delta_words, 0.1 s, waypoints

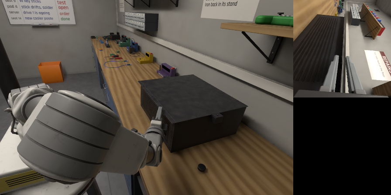R 70 392 575, 20 0 98, 0 -100 0, 18. Camera 562, 1 49 87, 100 -3 0

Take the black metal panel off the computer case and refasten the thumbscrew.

R right 5 away 12 tipaway 0 close 18
